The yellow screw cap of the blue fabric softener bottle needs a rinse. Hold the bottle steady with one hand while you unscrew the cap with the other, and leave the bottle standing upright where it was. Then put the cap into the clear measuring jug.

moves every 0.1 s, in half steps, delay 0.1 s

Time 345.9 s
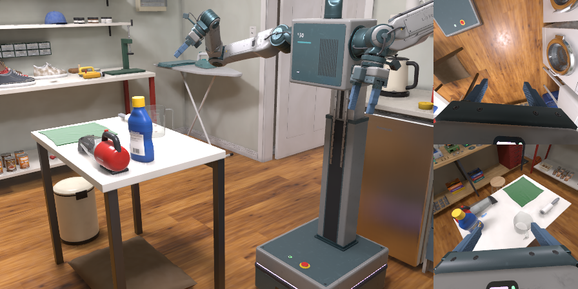C518 R450546718428569494494503600110e500553798 L604571549479597486527492404078e700483562

R428544439483514515500 L499512497490526508500
R432540433484516516500 L499510494488526507500
R435538428486518517500 L496510495488526507500
R440536424487520515500 L494510494489526505500
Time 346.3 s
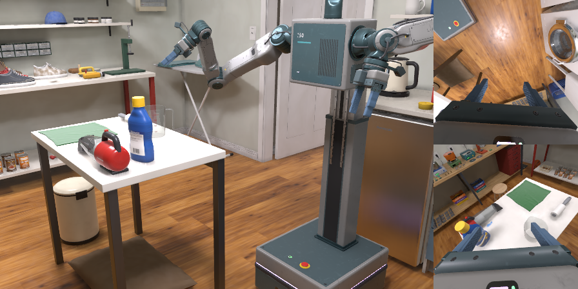C518 R438553708423563493501512599110e498579777 L604573548472595484513487402078e707499559

R448532419491522513500 L493512496489524505500
R456528415496524514500 L494510494489524505500
R465524409498526513500 L493510496489524505500
R476520402504526512500 L493510496491522503500
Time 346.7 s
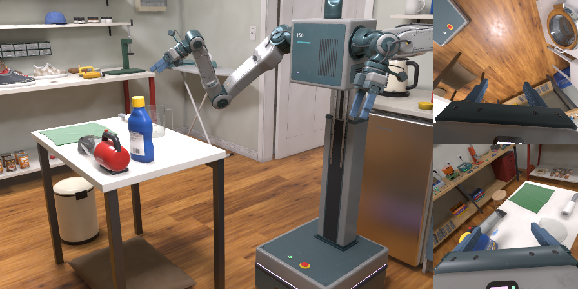C518 R429559695418557500512517598110e501597747 L602575547467593483500482402078e710513558

R488516393509528511500 L493510496491522503500e502568497
R498516388513528509500 L491510496491522503500e498602496
R510516384517530511500 L487510498491524503500e493650496
R522514377523530513500 L484510494491524503500
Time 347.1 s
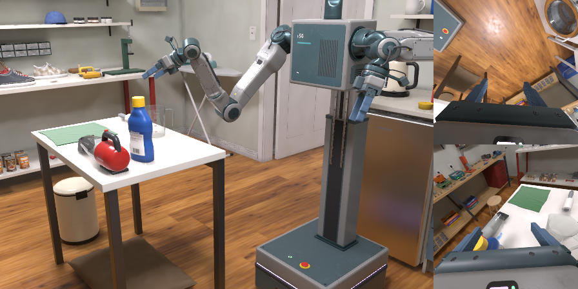C518 R426563679417553515526514596110e510605712 L600577546463591483488477403078e711526557

R534524378526532515500 L483514496491524503500
R539536381527532518500 L481514497491524503500
R539554391527530521500 L478512497489524502500
R536570406525528524500 L475512498489526502500
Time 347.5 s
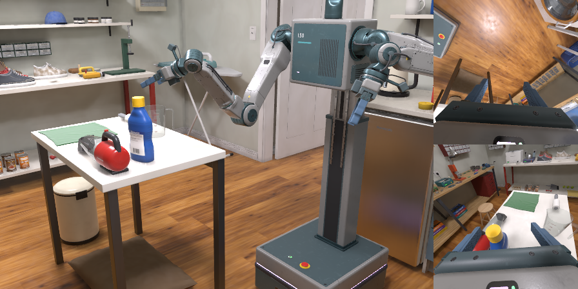C518 R431568659418543537542504591110e527604684 L597579545459590483475472407078e709547557

R530574426520522523500 L475510498490524501500
R524568446514514522500 L479508498492518502500
R517548468509508516500 L486504500494512501500
hold
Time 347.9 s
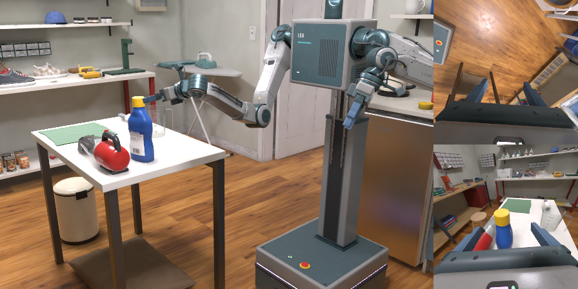C518 R436579647419528551553499585110e540604674 L594581544457589484465467412078e702562558

hold
hold
hold
hold
R499498502
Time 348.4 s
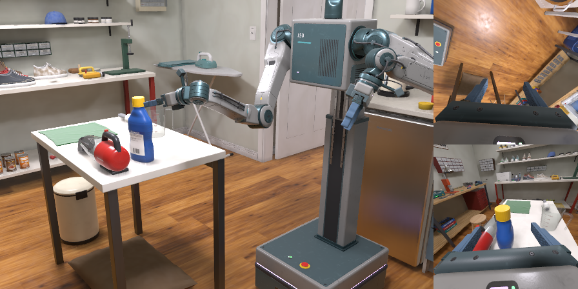C518 R437582645418526552554500584110e542604673 L593582544456588484463466413078e701565558

hold
L504494505
hold
hold
hold
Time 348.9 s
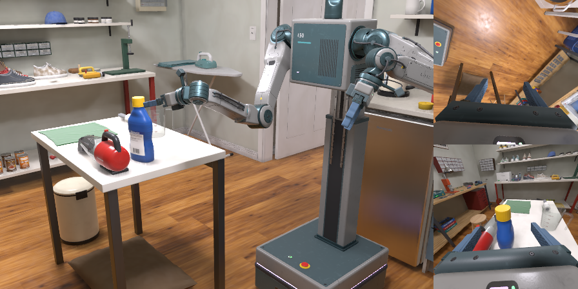C518 R436582645419526552554500584110e542604673 L593581544456588484463466413078e702564558

hold
R494510506
R486526510
R473550515500502500500
R459568521 L499496504
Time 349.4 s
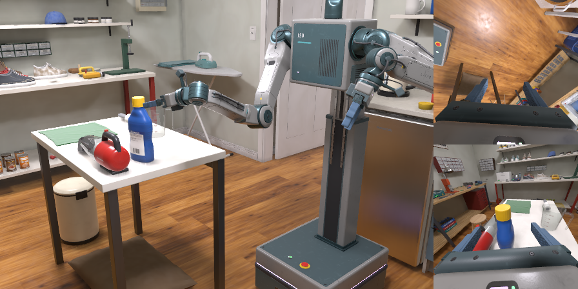C518 R436583646419526552554500584110e542605674 L593581544456588484463466413078e702564558

R449580526
R444586530498502499500
R441584535
R441578538498502499482
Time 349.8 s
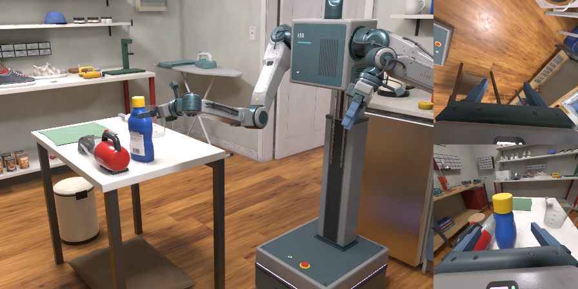C518 R428595649419525553555500584110e537606679 L593581544456588484463466413078e701565558

R444566537
R452552535500500500460
R462536528498498499460
R474522521500498500460
